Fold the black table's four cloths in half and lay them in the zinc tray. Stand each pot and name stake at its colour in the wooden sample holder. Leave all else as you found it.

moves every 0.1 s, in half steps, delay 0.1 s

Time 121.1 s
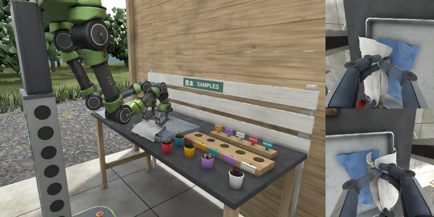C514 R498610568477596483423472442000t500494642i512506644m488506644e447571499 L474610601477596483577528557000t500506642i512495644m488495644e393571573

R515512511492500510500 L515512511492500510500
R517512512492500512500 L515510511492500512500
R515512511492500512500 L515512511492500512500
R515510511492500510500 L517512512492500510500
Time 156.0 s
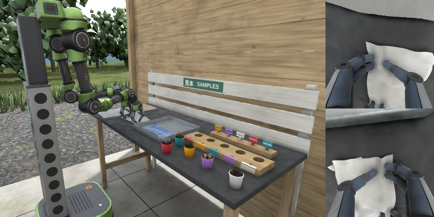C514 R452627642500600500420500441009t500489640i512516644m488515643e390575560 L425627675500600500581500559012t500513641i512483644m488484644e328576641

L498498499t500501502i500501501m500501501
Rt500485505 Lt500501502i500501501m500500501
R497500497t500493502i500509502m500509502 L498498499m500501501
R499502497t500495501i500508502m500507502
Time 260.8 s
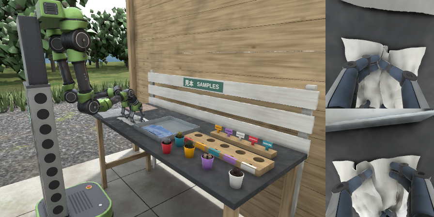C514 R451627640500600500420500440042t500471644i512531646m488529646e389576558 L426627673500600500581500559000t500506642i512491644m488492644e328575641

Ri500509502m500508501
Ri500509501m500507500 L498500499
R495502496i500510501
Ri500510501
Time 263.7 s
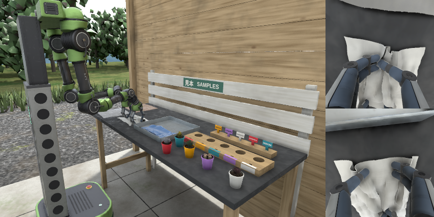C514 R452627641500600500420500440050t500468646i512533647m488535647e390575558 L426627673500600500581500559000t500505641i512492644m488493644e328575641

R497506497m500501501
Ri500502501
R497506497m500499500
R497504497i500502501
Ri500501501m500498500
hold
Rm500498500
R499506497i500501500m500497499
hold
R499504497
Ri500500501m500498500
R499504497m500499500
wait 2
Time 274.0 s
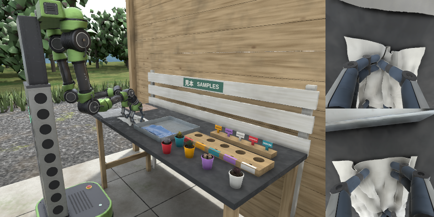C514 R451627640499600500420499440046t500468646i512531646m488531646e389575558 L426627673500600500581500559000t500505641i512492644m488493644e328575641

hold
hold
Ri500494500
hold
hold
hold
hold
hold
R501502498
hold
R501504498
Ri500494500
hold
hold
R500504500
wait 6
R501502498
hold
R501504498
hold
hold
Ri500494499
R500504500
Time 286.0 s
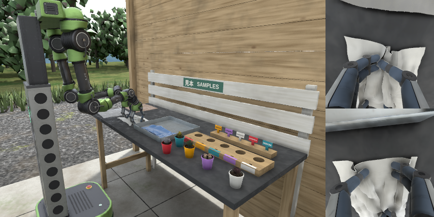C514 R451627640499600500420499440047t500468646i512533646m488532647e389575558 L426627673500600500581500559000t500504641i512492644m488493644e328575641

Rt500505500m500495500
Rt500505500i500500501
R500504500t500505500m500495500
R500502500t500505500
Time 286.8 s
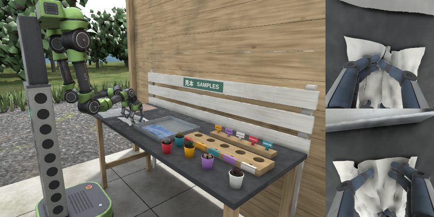C514 R451627640500600500420499440032t500480646i512533647m488525647e389575558 L426627673500600500581500559000t500504641i512492644m488493644e328575641

Rt500505500m500494500
Rt500505500
Rt500505500m500499500
Rt500505500
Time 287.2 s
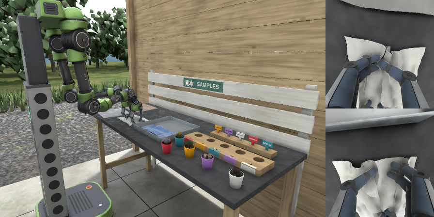C514 R451627640499600500420500440025t500486646i512532647m488523647e389575558 L426627673500600500581500559000t500505641i512492644m488493644e328575641

R500504500t500505500
Rt500505500
Rt500505500
Rt500506500
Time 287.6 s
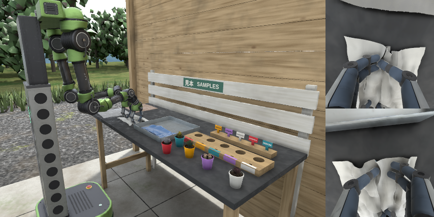C514 R451627640499600500420500440020t500491646i512532647m488524647e389576558 L426627673500600500581500559000t500504641i512492644m488493644e328575641

Rt500506500
Rt500502499i500497500m500496499
Rt500505497i500494499m500493498
Rt500506496i500491499m500491498
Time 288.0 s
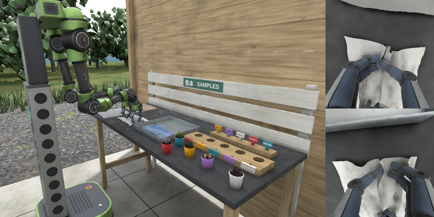C514 R451627640499600500420500440014t500497646i512532647m488524647e389576558 L426627673500600500581500559000t500504641i512492644m488493644e328575641

hold
Ri500492499
R500504500
hold
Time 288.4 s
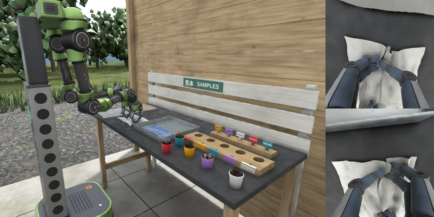C514 R451627640499600500420499440004t500502642i512530646m488516645e389576558 L426627673500600500581500559000t500504641i512492644m488493644e328575641

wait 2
Rt500508496i500488498m500492498
R500502500t500517489i500479495m500485494
Rt500521484i500475492m500480491
R500500500t500521485i500481494m500478491
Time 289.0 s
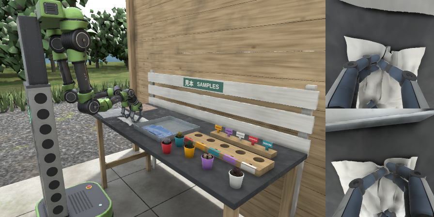C514 R451627640499600500420500440000t500505641i512520644m488516645e389576558 L426627673500600500581500559000t500504641i512492644m488493644e328575641

hold
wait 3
R498494499 L498492499
R498486499 L498486499
R498478499 L498478499
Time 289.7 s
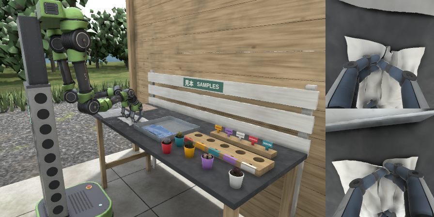C514 R451627640500600500420500440000t500505641i512518644m488516645e389576558 L426627673500600500581500559000t500504641i512492644m488493644e328575641

R498474499 L499474497
R498472499 L499472497i500518491
R500472500 L499472497
R500470500 L500470500
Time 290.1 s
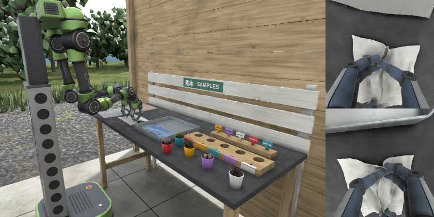C514 R451623640500600500420500440000t500505641i512518644m488516645e389576558 L426623673500600500581500559000t500504641i512493644m488493644e328575641

R500468500 L500468500
R500466500 L500466500
R501466498 L500464500
R501464498 L497464501
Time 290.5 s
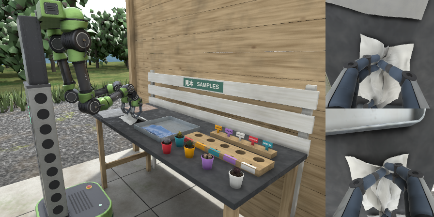C514 R451617640500600500420500440000t500505641i512518644m488516645e390575559 L426617673500600500581500559000t500504641i512493644m488493644e329575641

R502464501 L499462502
R502462501 L499462502
R502462501 L500462500
R500462500 L500462500
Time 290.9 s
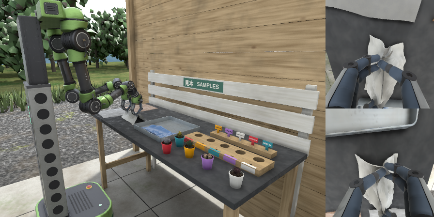C514 R452611641500600500420500440000t500505641i512518644m488516645e391575560 L426611674500600500581500559000t500504641i512493644m488493644e330575642

R500460500 L498462499
R500460500 L500460500
R502460501 L499460502
R502460501 L499460502
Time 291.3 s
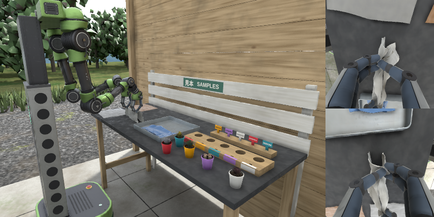C514 R452605641500600500420500440000t500505641i512518644m488516645e392575562 L426605674500600500581500559000t500504641i512493644m488493644e332575642

R504462501 L499462502
R508464503 L504464506
R512468508 L511468510
R519472513 L518472515
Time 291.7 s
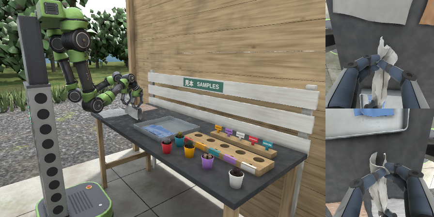C514 R453599641500600500420500440000t500505641i512518644m488516645e393574564 L427599675500600500581500559000t500504641i512493644m488493644e334575643

R522478516 L522476516
R524480516 L523480518
R524480516 L522480518
R524478516 L522480518
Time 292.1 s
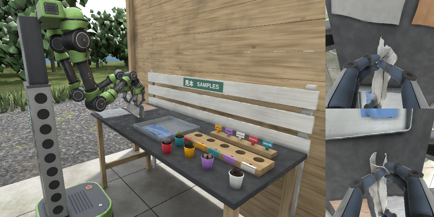C514 R457595644500600500420500440000t500505641i512518644m488516645e397573568 L431595678500600500581500559000t500504641i512493644m488493644e340573645

R522478516 L522478516
R520480515 L520480515
R520480515 L520480515
R519482513 L518482515
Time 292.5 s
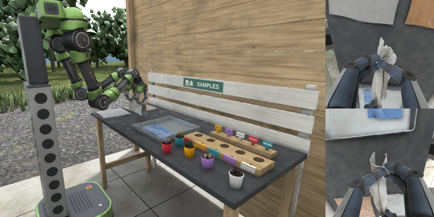C514 R461592647500600500420500440000t500505641i512518644m488516645e400572572 L435591681500600499581500559000t500504641i512493644m488493644e345572647

R519482513 L518482515
R517484512 L516484514
R517484512 L515484513
R515486511 L513486511
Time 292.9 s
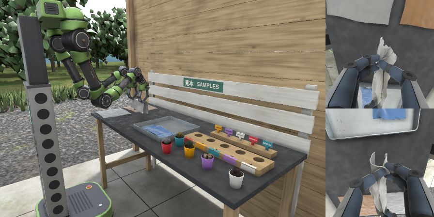C514 R465589649500600500420500440000t500505641i512518644m488516645e403570576 L438589683500600499581500559000t500504641i512493644m488493644e349570649

R514486509 L511488510
R509490505 L508490507
R504494501
Rt500521485
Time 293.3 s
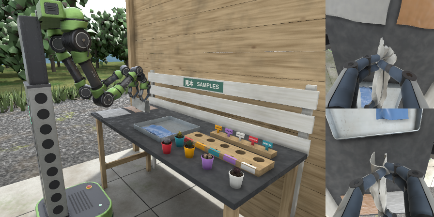C514 R467587651500600500420500440000t500505641i512518644m488516645e406569578 L440587685500600499581500559000t500504641i512493644m488493644e352569650

hold
hold
hold
Ri500484494m500477490
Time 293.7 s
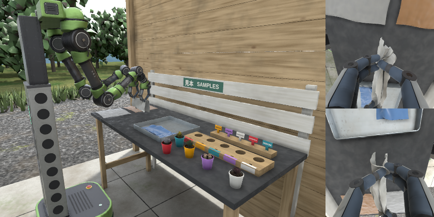C514 R467587651500600500420500440000t500506641i512518644m488516645e406569579 L440587685500600500581500559000t500504641i512493644m488493644e352569650

L498498499
hold
hold
hold
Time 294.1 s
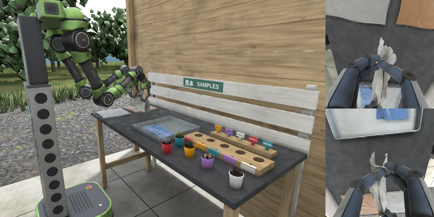C514 R467587651500600500420500440000t500506641i512518644m488516645e406569579 L440587685500600500581500559000t500504641i512493644m488493644e352569650

hold
hold
B500498500
B500491500
B500481500
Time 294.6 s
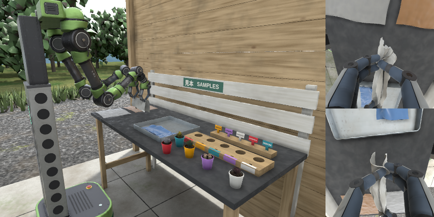C514 R467587651500600500420500440000t500506641i512518644m488516645e406569578 L440587685500600499581500559000t500504641i512493644m488493644e352569650

B500470500
B500460500
L503496491502500501500 B501451500
B501444500
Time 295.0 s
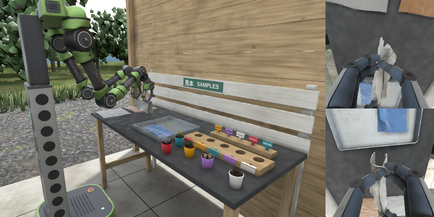C514 R475587640500600500420500440000t500506641i512518644m488516645e413569569 L448587674500600499581500559000t500504641i512493644m488493644e359569640

L499498497 B501439499
B500435499
B500433500
B500433500
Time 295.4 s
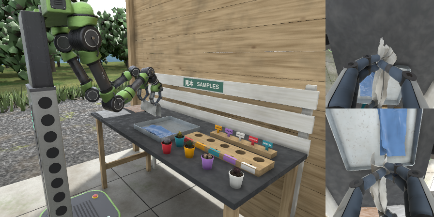C514 R492587618500600500420500440000t500506641i512518644m488516645e428569549 L465587652500600500581500559000t500504641i512493644m488493644e375569620

B501435500
B501438499
B501443500
B500449500
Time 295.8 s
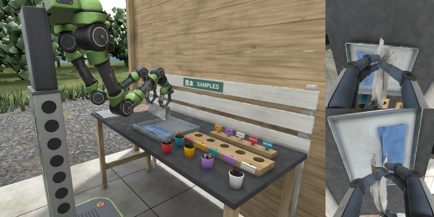C514 R509587596500600500420500441000t500506641i512518644m488516645e445569526 L482587630500600500581500559000t500504641i512493644m488493644e391569598

B500457500
B500467499
B500477500
B500488500
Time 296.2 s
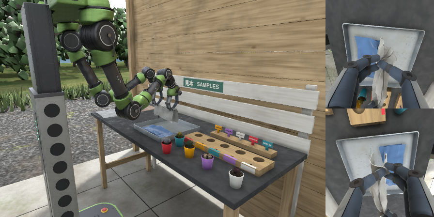C514 R519587582500600501420500441000t500506641i512518644m488516645e456569511 L492587616500600500581500559000t500504641i512493644m488493644e403569583

hold
hold
hold
hold
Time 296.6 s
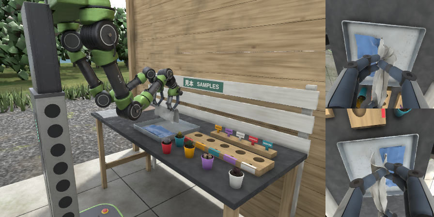C514 R519587582500600500420500441000t500506641i512518644m488516645e458569509 L492587615500600500581500559000t500504641i512493644m488493644e404569580

hold
hold
hold
hold
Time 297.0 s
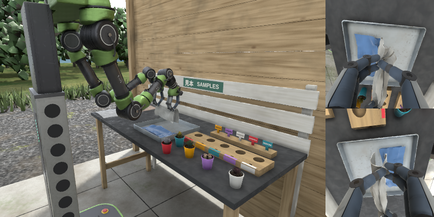C514 R520587581500600500420500441000t500506641i512518644m488516645e458569509 L493587615500600500581500559000t500504641i512493644m488493644e404569580

hold
hold
hold
R509498505501500498500 L509500505503500499500
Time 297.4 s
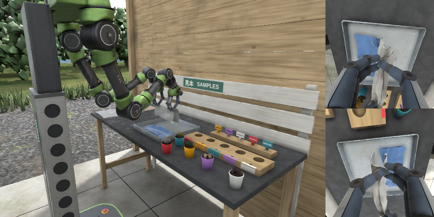C514 R519587581500600500420500441000t500506641i512518644m488516645e458569509 L492587615500600500581500559000t500504641i512493644m488493644e405569580

R518500514504500495500 L517500512504500495500
R527500521504500493500 L527500521504500493500
R532502525507500492500 L532502525504500493500
R535502526507500492500 L535500528507500492500
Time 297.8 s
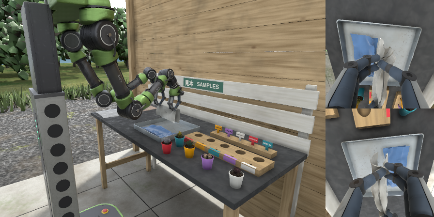C514 R523587584502600502420503441000t500506641i512518644m488516645e459568510 L496587617502600502581497559000t500504641i512493644m488493644e406569581

R537502527507500492500 L537502529507500492500
R539500530507500492500 L541502530508500490500
R542500531508500490500 L542502531508500490500
R544502533508500488500 L544502533508500488500
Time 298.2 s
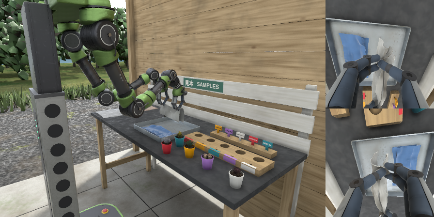C514 R530588589507600506420509441000t500506641i512518644m488516645e461567512 L503588623507600505580491559000t500504641i512493644m488493644e409567582

R546502534508500488500 L545502536508500488500
R546502534508500488500 L547500537508500488500
R548502535508500488500 L547502537508498488500
R549502537508500488500 L547502537508498488500
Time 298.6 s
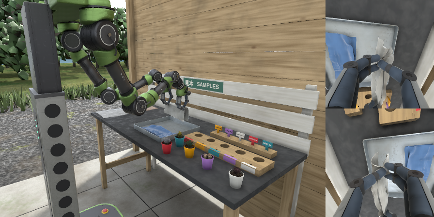C514 R538588595513599510421517441000t500506641i512518644m488516645e464564515 L511588629513599510580484558000t500504641i512493644m488493644e412565584

R547502537508500488500 L547502537508500488500
R547500537508500488500 L546502534510500489500
R546502534508500490500 L546502534510500489500
R546500534508500490500 L546502534508500490500
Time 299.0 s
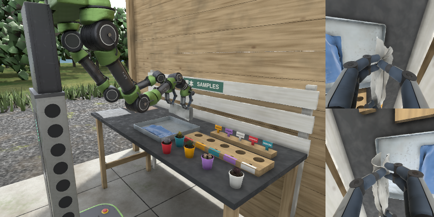C514 R546589602520597514422524442000t500506641i512518644m488516645e468562519 L520589635520597515578475558000t500504641i512493644m488493644e416562587

R544502531508498490500 L545502536508500490500
R542500533508498488500 L542502533508500490500
R541502530508500490500 L540502532508500490500
R539500530508500490500 L537500529508500490500
